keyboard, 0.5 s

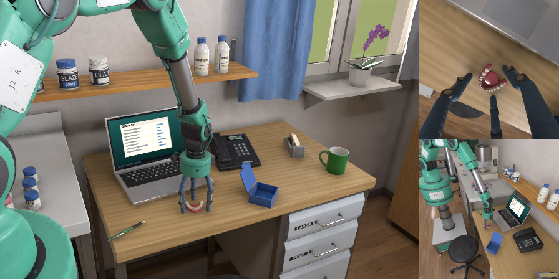R -29 781 1071, 0 100 0, -15 0 99, 83. Camera 799, 1 44 90, 100 -3 0

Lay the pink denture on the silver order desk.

> f2 x31
